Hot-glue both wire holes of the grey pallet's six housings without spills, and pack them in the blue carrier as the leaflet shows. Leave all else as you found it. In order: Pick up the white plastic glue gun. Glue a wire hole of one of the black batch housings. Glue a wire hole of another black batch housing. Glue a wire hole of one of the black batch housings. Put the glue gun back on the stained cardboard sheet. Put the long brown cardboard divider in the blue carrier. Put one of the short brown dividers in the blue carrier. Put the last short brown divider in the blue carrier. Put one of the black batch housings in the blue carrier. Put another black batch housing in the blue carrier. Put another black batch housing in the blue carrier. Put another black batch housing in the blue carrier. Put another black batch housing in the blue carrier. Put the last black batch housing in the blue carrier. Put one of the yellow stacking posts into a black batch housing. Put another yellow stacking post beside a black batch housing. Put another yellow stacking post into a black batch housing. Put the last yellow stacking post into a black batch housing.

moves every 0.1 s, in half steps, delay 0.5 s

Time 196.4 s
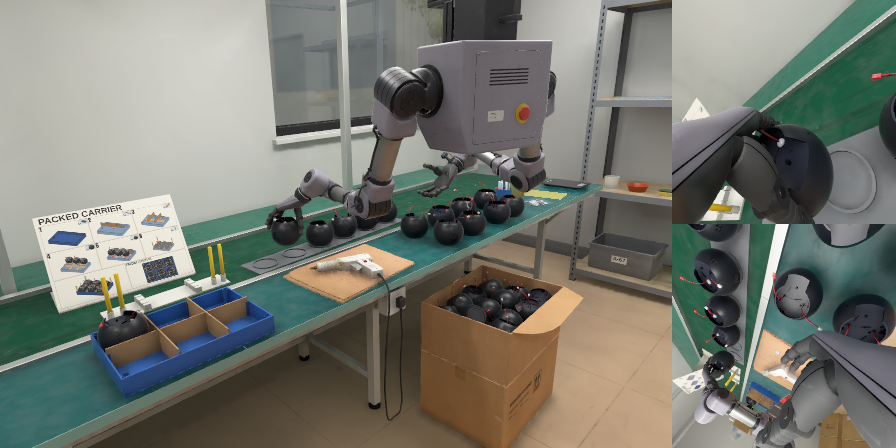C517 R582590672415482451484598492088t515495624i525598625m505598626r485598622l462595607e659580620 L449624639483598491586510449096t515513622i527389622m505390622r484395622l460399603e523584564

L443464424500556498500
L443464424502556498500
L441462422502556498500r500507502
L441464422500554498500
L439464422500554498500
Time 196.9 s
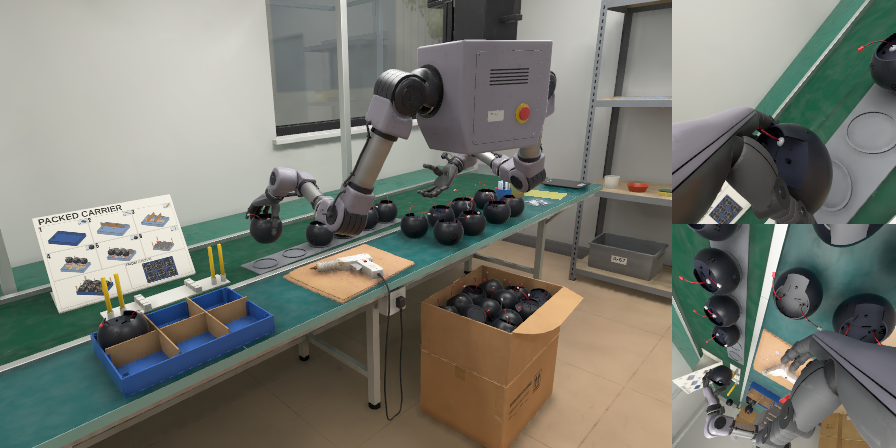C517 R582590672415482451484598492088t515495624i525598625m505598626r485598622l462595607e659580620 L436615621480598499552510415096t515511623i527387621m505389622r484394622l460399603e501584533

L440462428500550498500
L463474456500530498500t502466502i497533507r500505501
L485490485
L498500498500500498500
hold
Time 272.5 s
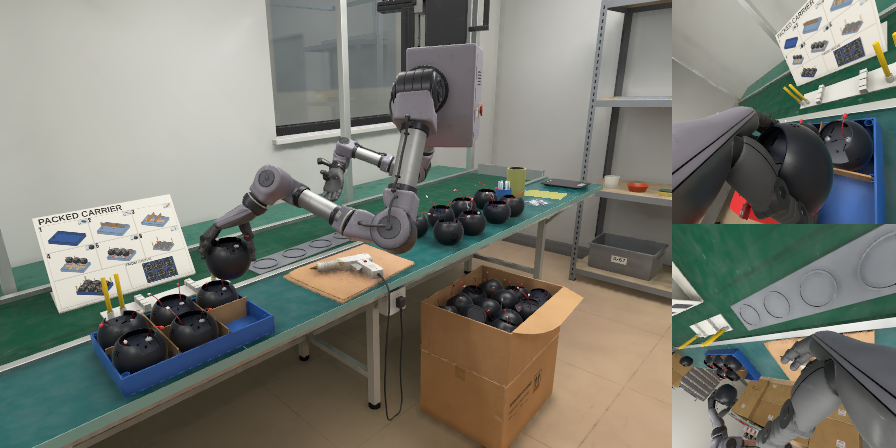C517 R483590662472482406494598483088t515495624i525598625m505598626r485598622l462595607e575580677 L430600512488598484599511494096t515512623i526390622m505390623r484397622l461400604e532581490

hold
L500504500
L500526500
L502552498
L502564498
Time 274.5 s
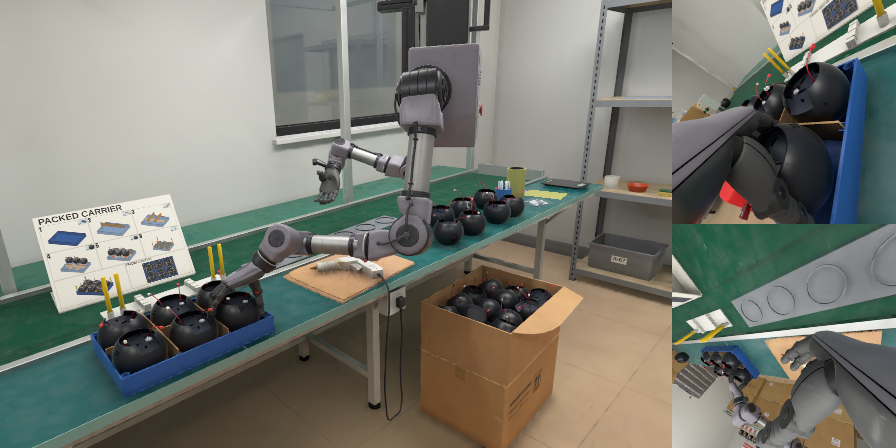C517 R481590659474482405494598483088t515495624i525598625m505598626r485598622l462595607e572579677 L433636507489598483599510497096t515512622i526390622m505390624r484397622l461400604e542588501

Lt500501500i500501500m500500499r500500501
Li500501500m500500499r500499500l500499499
L504510496i500500499m500499499
Lt501499500i500499499r500499499l500498499
L506502496t501501499i500497498m500497498r500497498l499496498
L506468496t502504499i500495498m500494497r499495498l499495497
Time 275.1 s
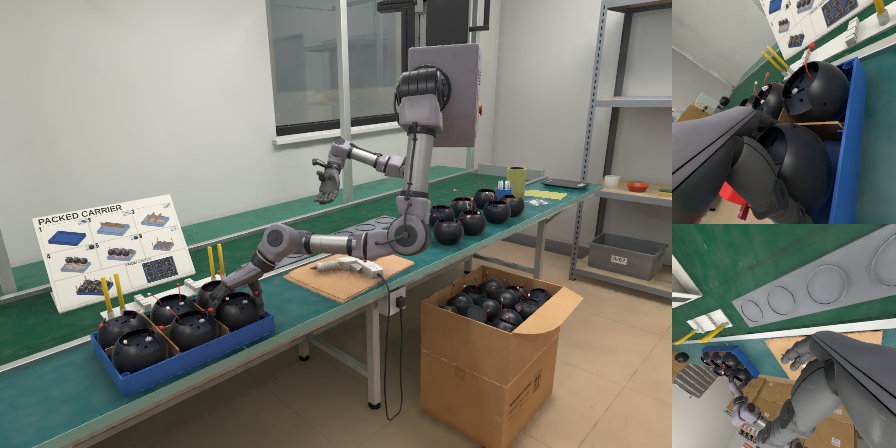C517 R481590659474482405494598483088t515495624i525598625m505598626r485598622l462595607e572580677 L433636508491598483600509497096t513513622i527389622m505389624r484396622l461400604e542588502

L504428498t503506498i500497499m500496498r500495498l499497498
L498404500t502503499i500500501m500499500
L498412500t501499500i500503501m500502501
L500446500i500503501m500503501
L502482500i500503501m500503501
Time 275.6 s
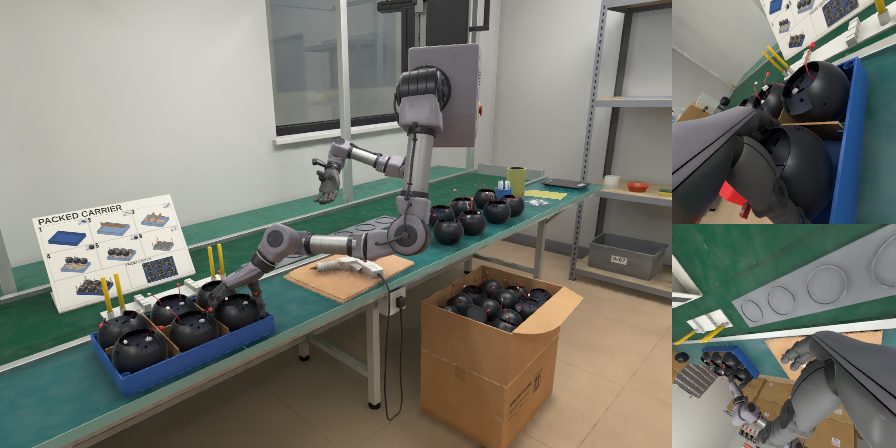C517 R481590659474482405494598483088t515495624i525598625m505598626r485598622l462595607e572580677 L433636508490598483600510497096t512515621i527388620m505388622r484394621l460397602e542588502

Lt500499500i500502502m500503502
L500500500r500499500
hold
Li500501500
hold
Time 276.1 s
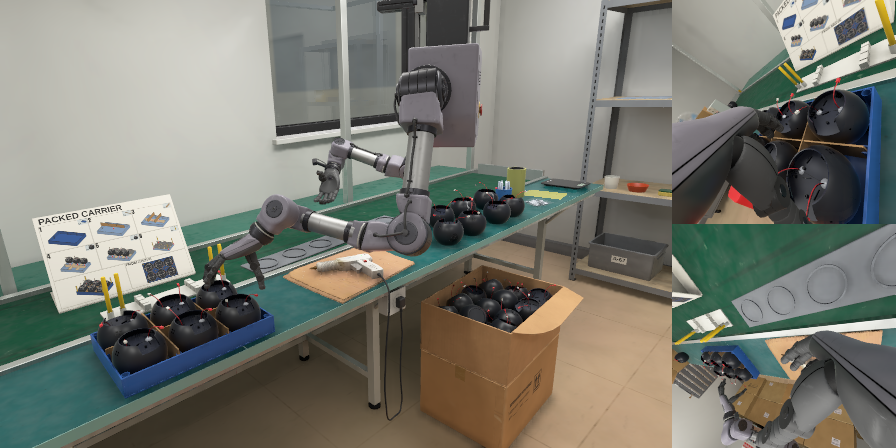C517 R481590659475482405494598483088t515495624i525598625m505598626r485598622l462595607e572580677 L433617507489598483599511497096t515518620i527387620m505386621r483389620l459394600e540585494

L498500502
hold
hold
hold
hold
Li500501501r500502500
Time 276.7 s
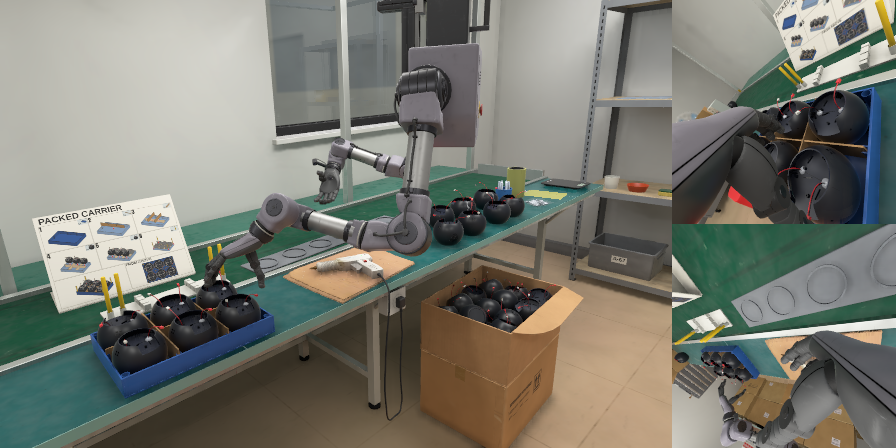C517 R481590659474482405494598483088t515495624i525598625m505598626r485598622l462595607e572580677 L433617507489598483599511497096t515517620i526390622m505389623r483388619l459394600e540585494

Lt500498502i500502502m500502501r502521501l501506503
Lt500496502i500504502m500503501r505552490l508537506
Lt500495502i500504502m500504502r505564461l513563486
Lr503543451l511555460
Lm500502501r501516465l505527456
hold
Lr500501493l500500492
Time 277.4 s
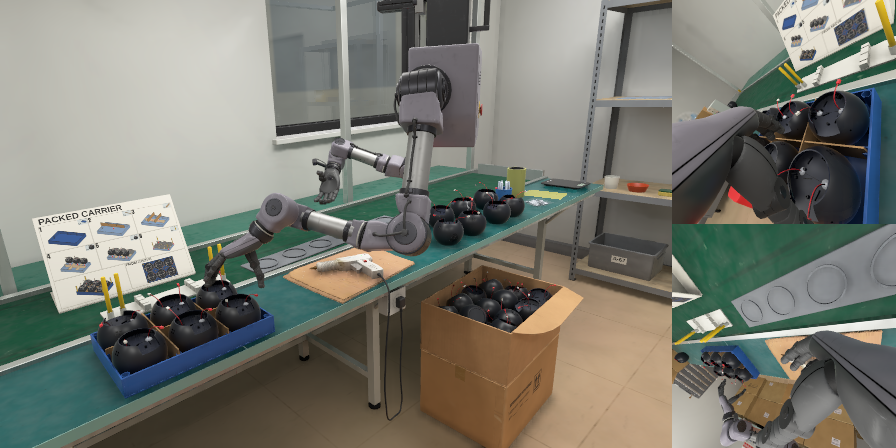C517 R481590659474482405494598483088t515495624i525598625m505598626r485598622l462595607e572580677 L433617507489598483599511497096t515517621i526390622m505389623r484396620l460395601e540585494

Lr500500495l500499497
hold
hold
hold
hold
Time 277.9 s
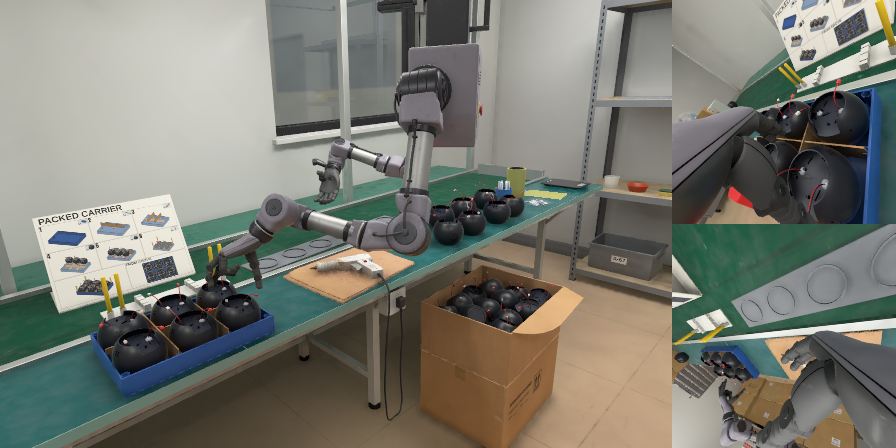C517 R481590659474482405494598483088t515495624i525598625m505598626r485598622l462595607e572580677 L433617507489598483599511497096t515512623i526394624m505393625r489460572l473463564e540585494

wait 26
L498462506500502500500t500491502i500503501m500503500
L495430516t500488501i499506501m500507500
L484446539502506498500t500486501i499509501m500509500
L474480569504512496500t500489500i499509500m500510500
L467498586504514494500t500489500i499509500m500510500
L464504594504516494500t500489500i499510500m500511500
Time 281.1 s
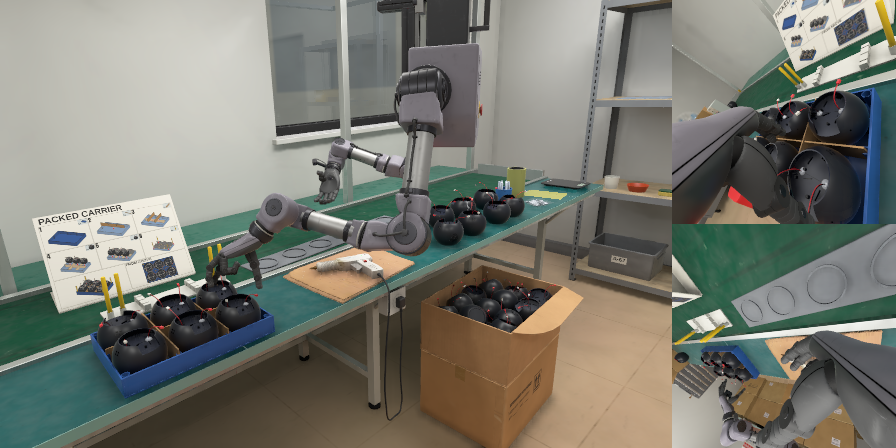C517 R481590659474482405494598483088t515495624i525598625m505598626r485598622l462595607e572580677 L433617507489598483599511497096t515512623i526394624m505393625r489460566l473462559e540585494

L462506592504516494500t500489500i499510500m500511500
L464506592504514494500t500489500i499510500m500511500
L464506594504514496500t500490500i499510500m500511500
L464506594504516496500t500491500i499511500m500511500
L462506594506516496500t500499500i499511500m500510500
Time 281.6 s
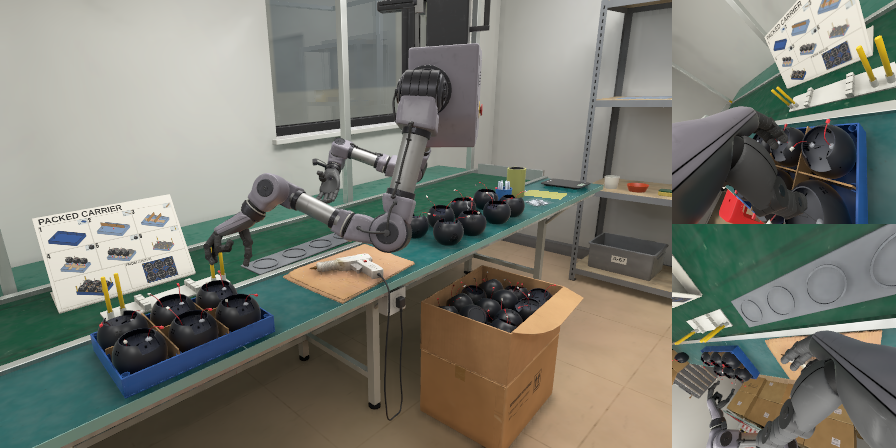C517 R481590659474482405494598483088t515495624i525598625m505598626r485598622l462595607e572580677 L427607524490599487599508488068t515492624i525409626m505409625r489460566l473462559e531587507

L462506592506516496500t500498500i499505500m500505500
L462506594504516496500t500501500m500499500
L464506594504514496500t500491498i500504499m500503499r500500499l500500499
L464506592506514496500t499500500i500502500m500502500r500499500l500501500
L462508592506516496500t500499500i500502500m500501500
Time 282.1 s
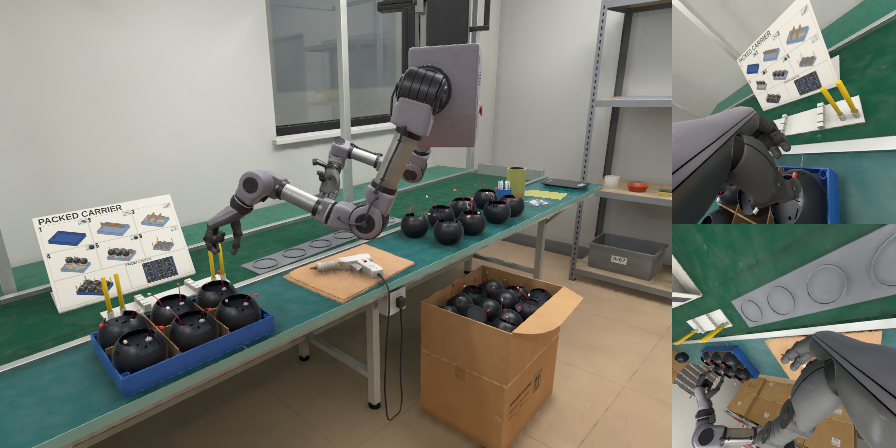C517 R481590659474482405494598483088t515495624i525598625m505598626r485598622l462595607e572580677 L417608550494599492596504474035t515476624i523426626m505427625r489460566l473462559e520586533

L462506592504516496500t501491498i500506499m500504499r500500498l500500499
L466506588504514496500t500501500i500501500m500501500r500501500l500500501
L479502555504508498500t500503501i500498500l500500501
Lr500500501
hold
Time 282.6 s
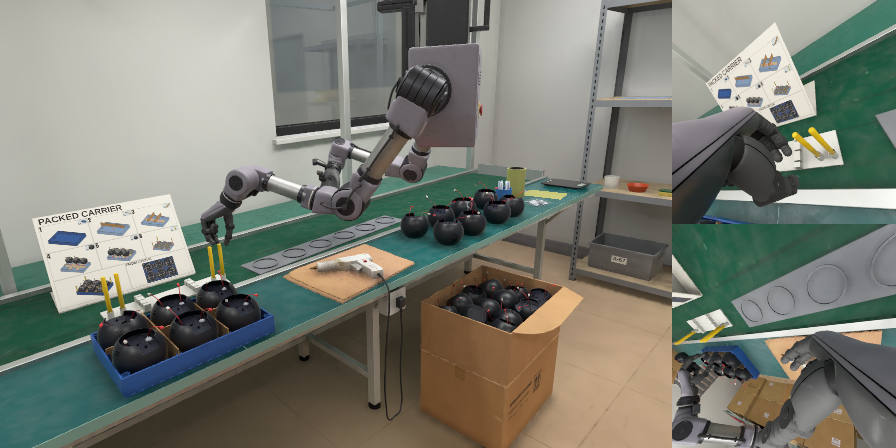C517 R481590659474482405494598483088t515495624i525598625m505598626r485598622l462595607e572580677 L407610575498600497592501460027t515473624i522432625m505431625r489460566l473463559e508577550

hold
L500534496
L502566494
L504568492
L502548496t500497500i500501500m500501500
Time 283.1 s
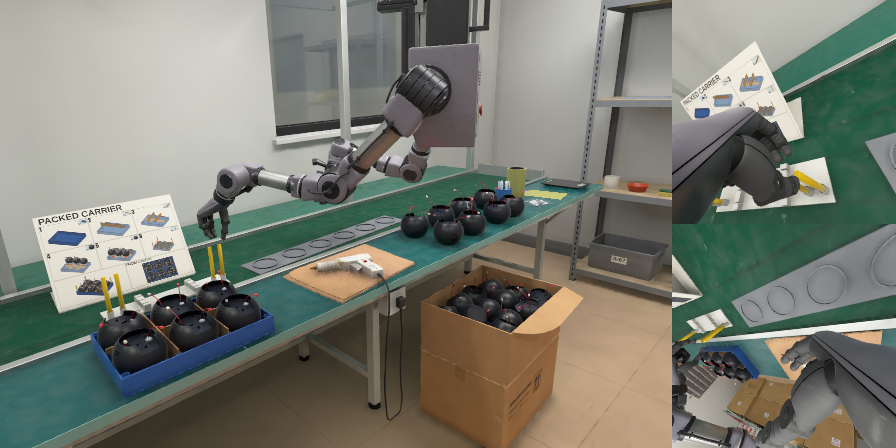C517 R481590659474482405494598483088t515495624i525598625m505598626r485598622l462595607e572580677 L401611590500600500588500453027t515474624i522432625m505432625r489460566l473463560e499567559

L500530500t500494500i500504500m500504500
L500520502t500494500
Lt500495500i500504500m500504500
L504510500t500496500i500504500m500504500
Lt500496500i500504500m500504500
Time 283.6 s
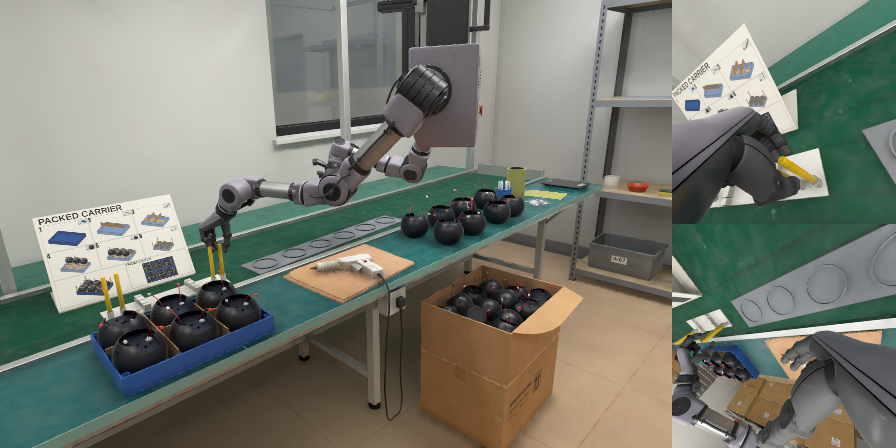C517 R481590659474482405494598483088t515495624i525598625m505598626r485598622l462595607e572580677 L401622589500600500588500453027t515474624i522432625m505432625r489460566l473463560e500568557

Lt500496500i500505500m500504500
Lt500495500i500505500m500504500
Lt500495500i500505500m500504500
Lt500500499i500499500m500504501
Li500499499m500504500
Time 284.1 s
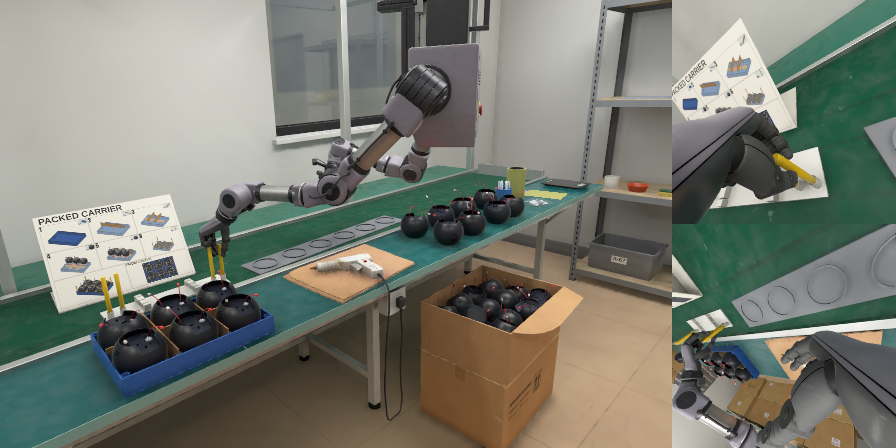C517 R481590659474482405494598483088t515495624i525598625m505598626r485598622l462595607e572580677 L401625589499600500588501453013t515466625i522438625m505439625r489460565l473463560e499568557

L506502498m500505500
L506468498t500495499i500504499m500501499
L504428498t501490498i499507499m500501498r500500499l500500498
L503412488t501487496i499508498m500503497r500500497
L506420472500496498500l500500497
